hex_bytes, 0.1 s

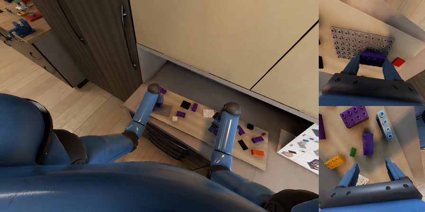R 359 767 305, 0 100 0, -76 0 -64, 77. L -18 792 489, 5 98 17, -96 0 28, 62. Base. Camera 1596, 0 86 51, 100 0 0

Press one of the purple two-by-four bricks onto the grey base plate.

8008008008008008002E580380881A800800800726800800800
